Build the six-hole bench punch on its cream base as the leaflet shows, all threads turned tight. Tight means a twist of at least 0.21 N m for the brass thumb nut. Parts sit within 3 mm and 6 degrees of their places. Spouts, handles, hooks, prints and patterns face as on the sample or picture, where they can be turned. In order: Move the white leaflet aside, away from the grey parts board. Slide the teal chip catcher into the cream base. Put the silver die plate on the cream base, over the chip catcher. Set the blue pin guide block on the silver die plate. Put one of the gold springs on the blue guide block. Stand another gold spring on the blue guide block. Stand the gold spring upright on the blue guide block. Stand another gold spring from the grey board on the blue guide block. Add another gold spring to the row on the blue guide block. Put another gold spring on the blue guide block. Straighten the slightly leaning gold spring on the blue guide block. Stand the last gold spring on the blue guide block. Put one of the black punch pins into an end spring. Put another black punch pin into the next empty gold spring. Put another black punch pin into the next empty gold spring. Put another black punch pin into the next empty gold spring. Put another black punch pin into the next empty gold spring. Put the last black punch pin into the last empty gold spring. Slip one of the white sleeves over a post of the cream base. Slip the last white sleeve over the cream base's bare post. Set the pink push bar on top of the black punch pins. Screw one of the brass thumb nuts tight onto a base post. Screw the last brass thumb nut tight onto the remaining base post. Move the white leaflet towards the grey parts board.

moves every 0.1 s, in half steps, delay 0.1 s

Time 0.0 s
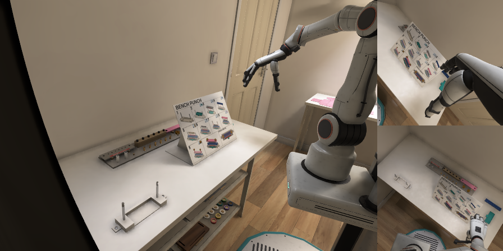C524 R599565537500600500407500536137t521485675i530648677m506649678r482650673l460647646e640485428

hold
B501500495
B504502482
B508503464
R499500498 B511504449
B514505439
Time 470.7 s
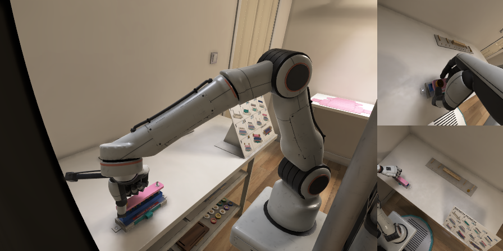C524 R456630382500600500474500596019t524538654i524595656m509562605r486557593l470556584e555520379

R502496501500404503500
R503498500499410502500
R503498500499416502500
R502496501498430503500
R502496501498450503500
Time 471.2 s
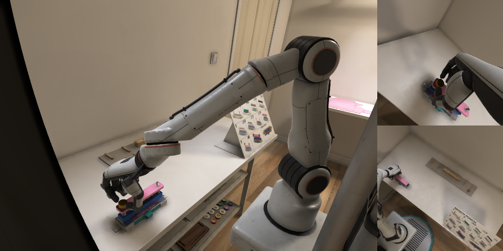C524 R456631382501600501410501544019t524538654i524595656m509562605r486557593l470556584e573512387

R500496503498470503500
R500496503498486503500
hold
hold
Rt500503500i500497500
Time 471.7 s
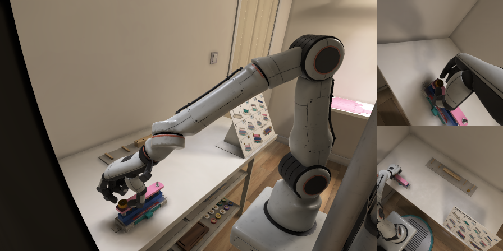C524 R456630382500600500403500525019t524538654i524595656m509562605r486557593l470556584e576511390

Rt500505500i500495500
hold
Ri500495500
Ri500495500
Rt500501500
Rt500499500i500499499
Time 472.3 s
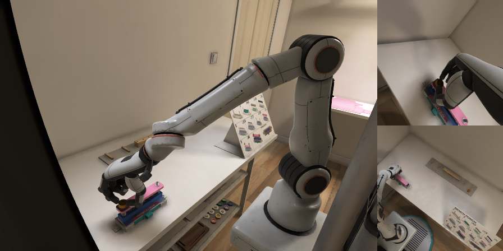C524 R456630382499600500403500526011t524543654i525589657m509562605r486557593l470556584e576511390

Rt501503498i501495497m500500497r500500498l500500498
Rt501508497i502491496m500499495r500500496l501500496
Rt501509497i502490496r500500496
R503498500500502500500t501510497i502489496m500500495r500500496l501501496
R504500501500516500500m500500495r500500496l501501496
R504500501500534500500t501510497r500501496
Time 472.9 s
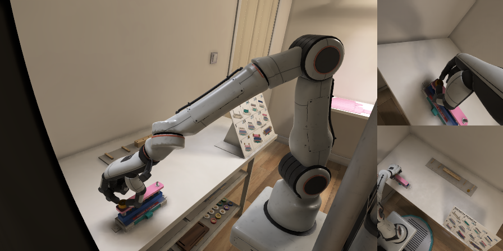C524 R455630382500600500404500527008t525544654i525587656m509561599r486557588l470556579e576511390

R506500499500552500500m500500496r499501496l500501497
R506500499500564500500m500500496r499501496l500501497
R504500498501572498500
R503500500501576498500m500501496r500501497l500501497
R503500500501576498500
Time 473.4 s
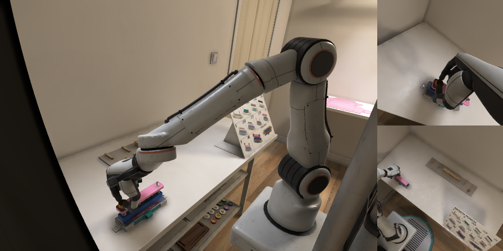C524 R456630382499600499433500574008t524545654i525587657m509561593r486558582l470558575e570513386

R504500498501576498500
R504502498501578498500i502489495m500502498r499502498l500501499
R503502500501578498500
R501502498498578499500
R501502498498576499500
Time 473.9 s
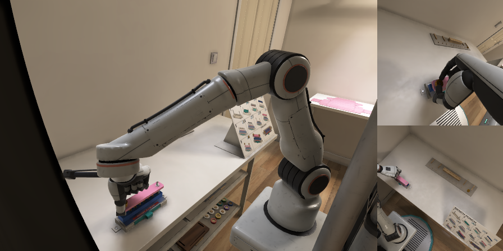C524 R456630382499600500491500600009t524545654i526586657m509564589r485560580l469560573e554521378

R501502498500576497500
R501502498500576497500
R501502498498578499500
R501502498498578499500
R500502500498576499500
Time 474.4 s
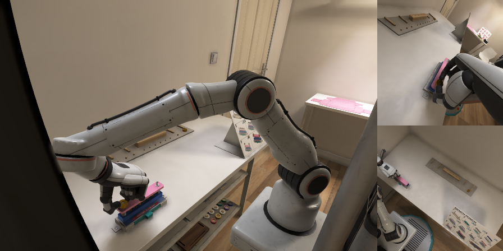C524 R456630381499600501565500576010t524545654i526587657m509564589r485560580l469560572e536534377

R500502500498576499500
R500502500497578500500
R500502500497578500500
R502502501497576500500
R502502501497574500500
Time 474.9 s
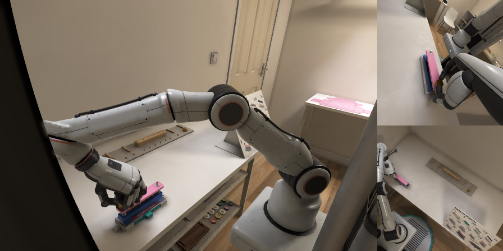C524 R456630381500600501599500514010t524545654i526587657m509564589r485560580l469560572e525545383

R500502503497574500500
R500502503497570500500
R500502503499558502500
R502500501499542502500
R502500501499524502500
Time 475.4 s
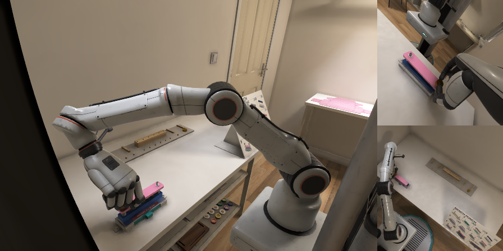C524 R456630381500600501589500455010t524545654i526587657m509564589r485560580l469560572e524545391

hold
hold
Rt502508497i501491496r500501500
Rt500503499i500497499
Rt500499500i500501500r500500499
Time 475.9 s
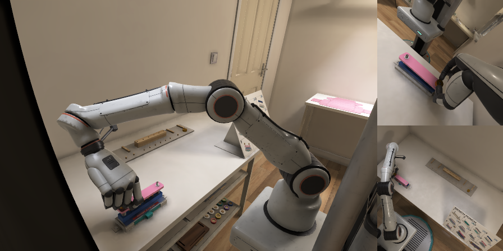C524 R456630381500600501586500449010t524545654i526586657m509564589r485560580l469560572e525544393

Rt500498500r500499500
Rt500498500i500502500
Rt500497500i500502500
Rt499494500i499507500m500499503r500500502l500499502
Rt500496500i499507499m500499508r500497504
Ri499504499m500499508r500498508l501497507
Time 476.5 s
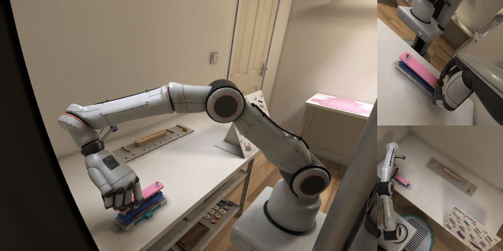C524 R456630381500600501586500449018t524539654i525592657m509563591r486559581l468559573e525544393

Rm500500509l502496506
Rm500499508r500500504l501498507
Rm500499507r500500503l501499506
R503498500500498500500t500501501r500500503l500501504
R503498500500484500500r500500503l501500502
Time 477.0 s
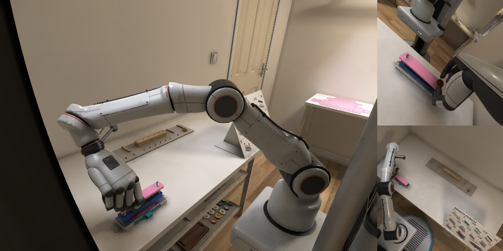C524 R456630381500600501586500449019t524538654i524595656m509562604r486557589l470555583e525544393

R504498501500468500500r500500503
R504498501500448500500r500500503l501500501
R503498500500432500500m500500501
R504498498500416500500
R504500498503406500500
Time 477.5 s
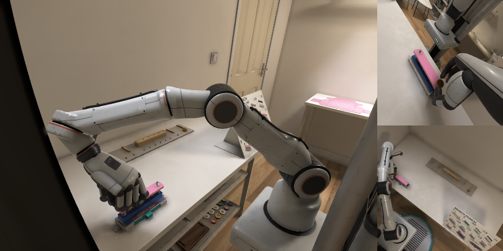C524 R456630381499600499599501483018t524539655i524595656m509562605r486557593l470556585e524546388

R506498499503402500500
R504498501503402500500
R504496501503402500500
R504496501504402501500
R504496501503400502500
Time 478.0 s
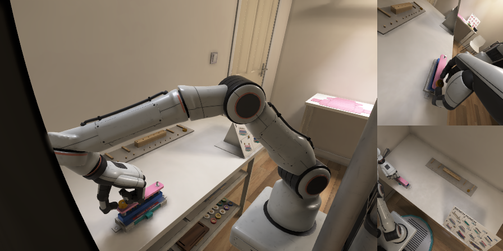C524 R456630381500600499568501573018t524539655i524595656m509562606r486557594l470556585e532537378

R503496500502402501500
R503496500502404501500
R502496501502402501500
R503496502502402501500
R503496502500404503500
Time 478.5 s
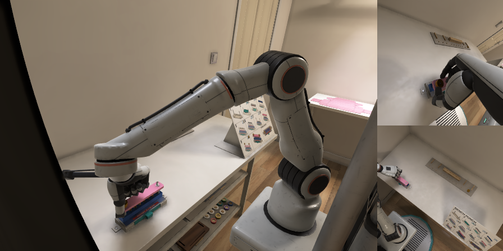C524 R456630382501600500482500598018t524539655i524595656m509562606r486557594l470556585e553521378

R502498501500404503500
R503498500500404503500
R503498500498410503500
R503496500498422503500
R502496501498440503500
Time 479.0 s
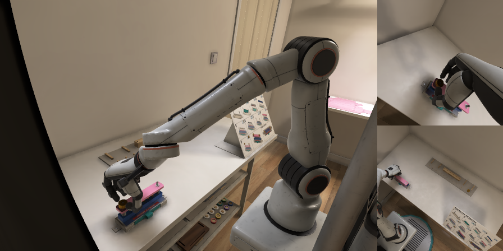C524 R456631382501600501413501550018t524539655i524595656m509562606r486557594l470556585e572513387

R502496501498458503500
R500496503498478503500
R502496501
hold
hold
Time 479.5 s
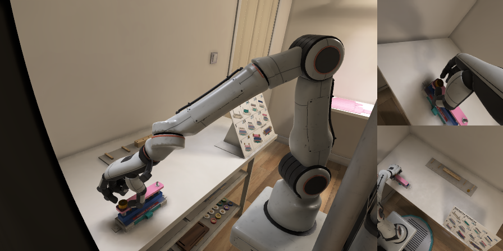C524 R456630382500600500403500526018t524539655i524595656m509562606r486557594l470556585e576511390

R502498501500500500500t500502500i500498501
Rt500505500i500496501
Ri500495500
Ri500494500
Ri500494500
Rt500502500i500499500
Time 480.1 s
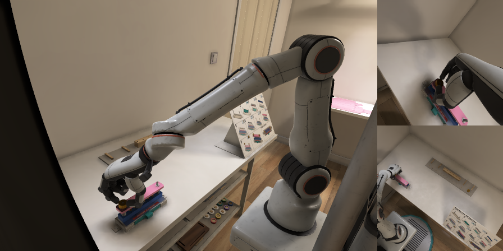C524 R456630382500600500403500526011t524544655i525590657m509562606r486557594l470556585e576511390

Rt500500498i500498498m499500499l500500499
Rt501504497i501494496m500500496r500501496l500500497
Rt501508496i502489495m500499495r500500496l501500496
Rm500500495r500500496
R503500500500502500500t501509497i502489496m500500495r500500496l501501496
R503500500500516500500t501510497m500500495r500500496
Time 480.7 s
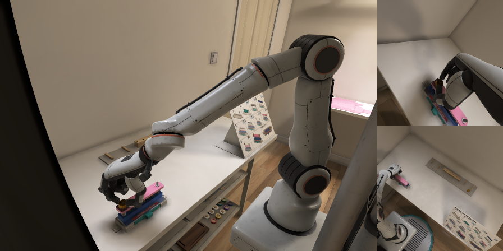C524 R456630382500600500403500526009t525545654i525587656m509562600r486557590l470556581e576511390

R504500501500532500500m500500496r500501496l501501497
R504500501500550500500m500500496r500501496l500501497
R503502500500566500500m500500496r500501496l500501497
R503502500502574501500m500500496r499501496l500501497
R503502500503574500500m500501496r499501496l500501497
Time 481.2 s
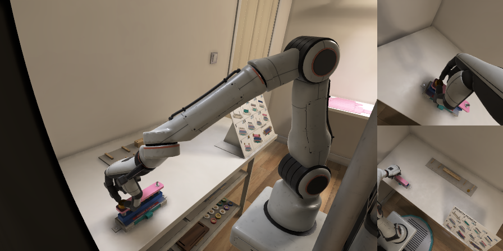C524 R456630382500600499419500558008t524545654i525587656m509562594r486558584l470558576e572512387

R503502500501576498500
R503502500501578498500m500502498r500502498l500501498
R503502500501578498500
R501502498500576500500
R501502498500578500500
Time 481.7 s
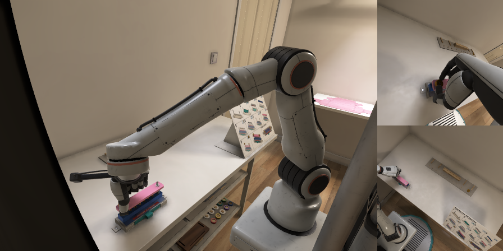C524 R456630382499600500484500599009t524545654i525586656m509564589r486560580l469559572e557519380

R501502498500578497500
R501502498500578497500
R500502500498576499500
R500502500498576499500
R500502500498578499500
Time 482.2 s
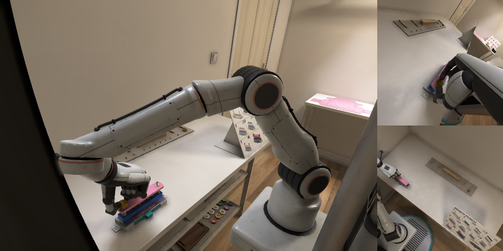C524 R456630381499600500553500585009t524545654i525586656m509564589r486560580l469559572e540531376

R500502500500578500500
R500502500500578500500
R500502500497576500500
R500502500497578500500
R499502502497578500500
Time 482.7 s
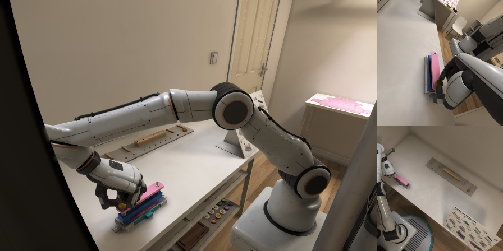C524 R456630381499600501596500529009t524545654i525586656m509564589r486560580l469559572e527543381

R499502502498578499500
R500502503497576500500
R500502503499570502500
R500502503499558502500t503510496r499501499
R500502503499544502500
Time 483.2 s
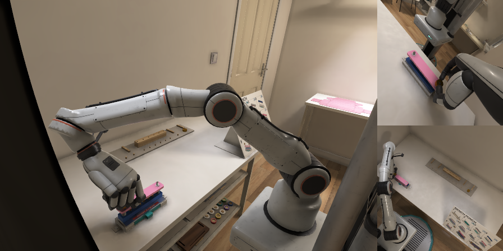C524 R456630381500600501593500462009t524545654i525586656m509564589r486560580l469559572e524546390

R500502503499522502500
hold
R503502502499502502500
hold
hold
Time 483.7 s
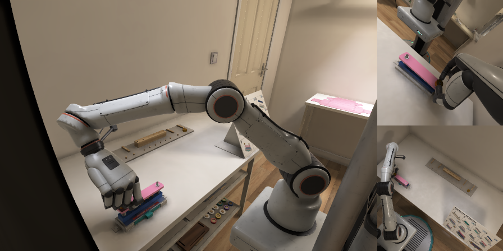C524 R456630381500600501586500449010t524544654i525586656m509564589r485561579l469559572e525544393

Rt502508497i501493497
Rt500503499i500497499
Rt500499500i500501500
Rt500498500
Rt500498500i500502500
Rt500497500i500503500
Rt500494501i499506500m500499503r500499502l500499502
R502498501t500496500i499507500m500499508
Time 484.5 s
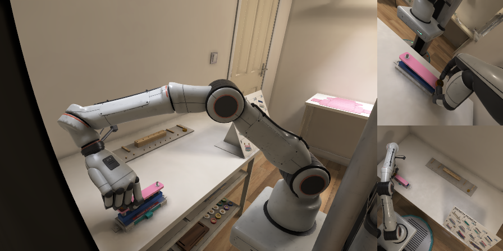C524 R456630381500600501586500449013t524542654i525589656m509564589r485561579l469559572e525544393

Rt500498500i499504500m500497510r500497509l501497507
Rm500499510r500498506l501499504
Rm500500508l501498507
Rr500500503l501499506
R503498500500496500500m500500503
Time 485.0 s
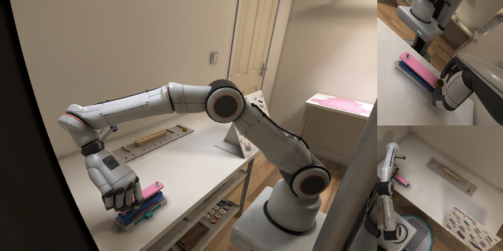C524 R455631381500600501586500449019t524538654i524595656m509561601r486558587l469557578e525544393

R503498500500484500500r500500503
R503498500500468500500r500500503
R503498500500448500500r500500503l501500501
R504498498500430500500r500500503
R506498499500416500500
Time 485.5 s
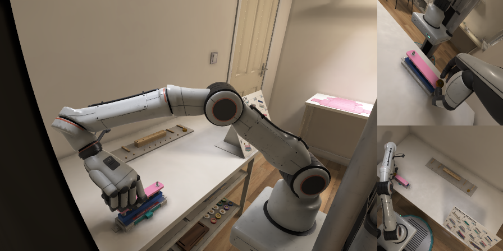C524 R455630381499600500595500470019t524538654i524595656m509561605r486557592l470556584e524545390

R506500499503408500500
R504498501503402500500
R503496500503402500500
R504496501504402501500
R504498501504402501500
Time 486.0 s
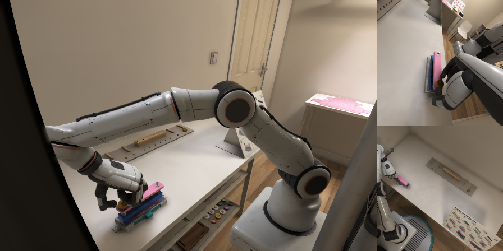C524 R456630381499600499585501552019t524538654i524595656m509561605r486557593l470556585e529540380

R504496501503400500500
R504496501502404501500
R503496500502402501500
R502496501502400501500
R502496501500400503500
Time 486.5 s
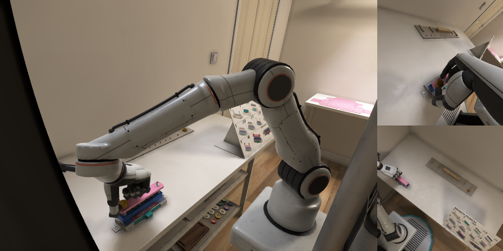C524 R456631382500600499520501598019t524538654i524595656m509561605r486557593l470556585e548525377

R503496502500402503500
R504498501500402503500
R503498500500406503500
R503498500498412503500
R502496501498422503500
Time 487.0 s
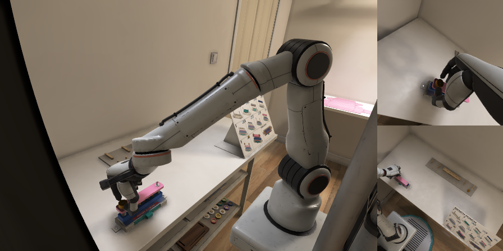C524 R456631382501600501427500569019t524538654i524595656m509561605r486557593l470556585e569514385

R502496501498440503500
R502496501498458503500
R500496500498478503500
hold
hold
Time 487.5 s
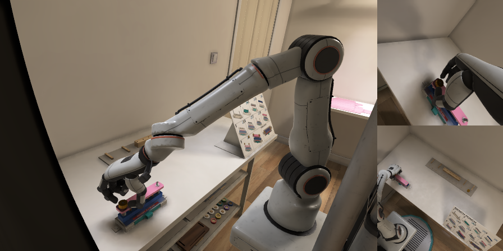C524 R456631382500600501403500526019t524538654i524595656m509561605r486557593l470556585e576511390

hold
Rt500505500i500496500
hold
Ri500496500
R502498501i500496500
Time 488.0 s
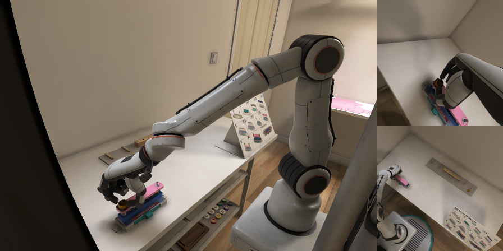C524 R456630382499600500403500526014t524542654i524592656m509561605r486557593l470556585e576511390

Rt500501500i500496500
Rt500502500i500496500
Rt500498500i500499500
Rt501502498i501497498m500500499r500500499l500500499
Rt501507497i501493497m500500496r500500496l500500496
Rt501510496i502490495m500500495l501500496
R502498501500508500500m500500495r500500496l501501496
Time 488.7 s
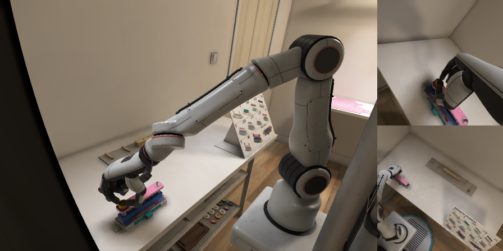C524 R456630382499600500403500526009t524544653i525588656m509561603r486557592l470556583e576511390

R503498502500524500500t501510497i502490496m500500495r500500496l501501496
R504500501500542500500m500500496r500501496
R503500500500558500500m500500496r500501496l501501497
R503500500500568500500i502489496m500500496r500501496l500501497
R503500500501576498500
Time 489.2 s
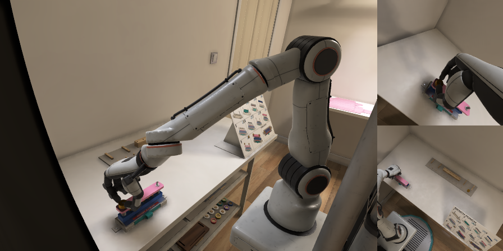C524 R456630382499600499419500558008t525545654i525587656m509562595r486558585l470557577e574512388

R503500500501576498500m500501496r500501496l500501497
R503500500501576498500
R503502500500574497500
R503502500500576497500i501490495m500502498r499502498l500501498
R503502500500578497500
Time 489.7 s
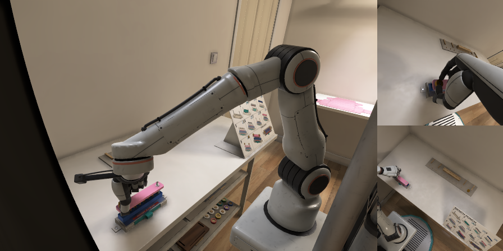C524 R456630382498600500470500595009t524545654i526587657m509563591r486559581l469559573e559518380

R501502498500576497500
R501502498500576497500
R502502501498578499500
R502502501498578499500
R500502500498576499500
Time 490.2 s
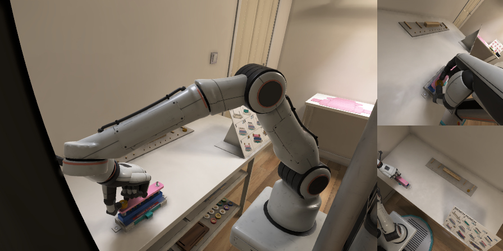C524 R456630381499600501540500591010t524545654i525587657m509564589r486560579l469559572e541529376

R500502500498574499500
R500502500497576498500
R500502500496576499500
R502502501497576500500
R500502503497576500500
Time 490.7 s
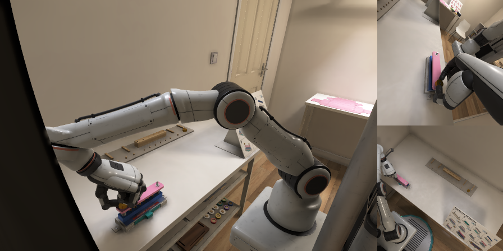C524 R456630381499600501594500535010t524545654i525587657m509564589r486560579l469559572e527542380

R500502503497574500500
R500502503497574500500
R500502503497572500500
R500502503496566502500
R500502503496552502500
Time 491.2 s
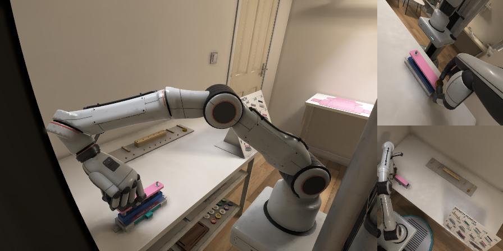C524 R456630381500600502594500467010t524545654i525587657m509564589r486560579l469559572e523546389

R500500503496532502500
hold
R502500501498504503500
hold
hold
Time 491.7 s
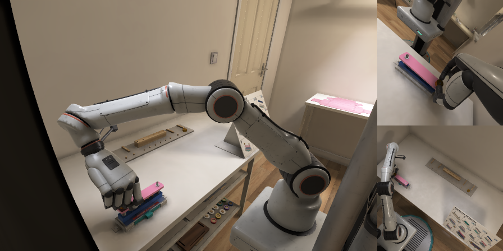C524 R456630381500600501586500448010t524545654i525587657m509564589r486560579l469559572e525544393

hold
Rt501505498i501495497
Rt500499500i500499500
Ri500501500
Rt500498500i500502500
R502500501t500497500i500502500
Rt500497500i500503500
Rt500496500i499506500m500498506r500500504l501498504
Ri499506500m500497510r500498505l500498504
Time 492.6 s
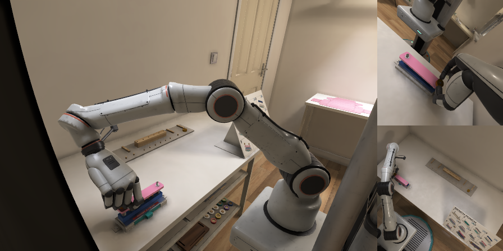C524 R455631381500600500586500449014t524542654i525590657m509564589r486560579l469559572e525543393

Rt500498501i499503500m500497511r500497510l501497508
Rm500500509l500499505
Rm500501506r500500505l501499503
Rr500500503l501500502
R503498500500490500500m499500502r500500503l501500502
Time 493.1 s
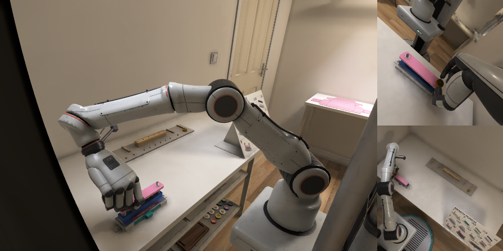C524 R455631381500600500586500449018t524539655i524595657m509561602r486557589l469556580e525543393

R504498501500476500500r500500503l500500502
R504498501500458500500m500500501r500500502l500500503
R503498500501440498500
R504498498503424500500
R504500498503412500500l501499501
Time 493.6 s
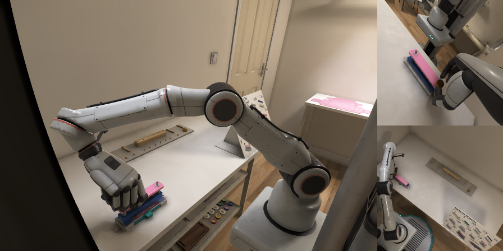C524 R456630381499600499595500470019t524539655i524595657m509562605r486557593l469556583e524546389

R506498499503404500500
R504498501503402500500
R504496501503400500500
R504498501503400500500
R504496501504404501500
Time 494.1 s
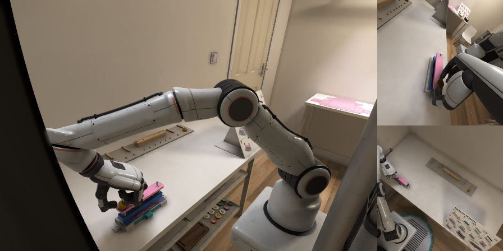C524 R456631381499600499585501552019t524539655i524595657m509562605r486557593l470555585e531539379

R503496502502402501500
R503496502502402501500
R503496502502402501500
R503496500500402503500
R502496501500402503500
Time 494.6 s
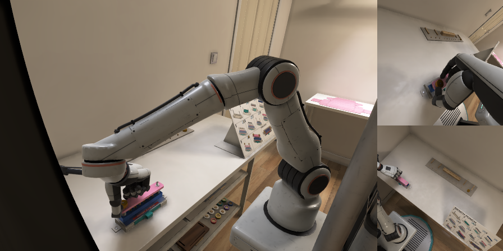C524 R456631382501600499510501600019t524539655i524595657m509562605r486557593l470555585e550523378

R502496501500404503500
R502498501500404503500
R503498500499408504500
R503496500498418503500
R502496501498432503500
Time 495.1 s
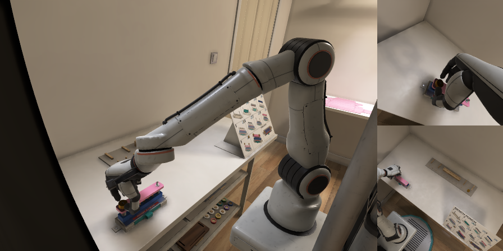C524 R456631382501600501427500568019t524539655i524595657m509562605r486557593l470555585e570513386

R500496503498448503500
R503496502498468503500
R502496501
R502498501499498502500
hold
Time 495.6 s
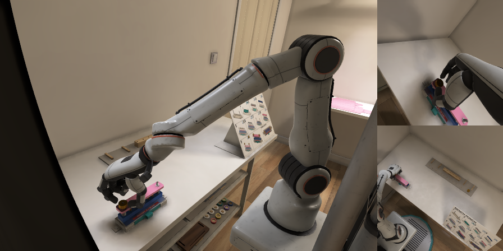C524 R456630382500600500403500525019t524539655i524595657m509562605r486557593l470555585e576511390

hold
Rt501505500i501495500
hold
Ri500495500
Rt500502500i500495500
Rt499498500i500495500
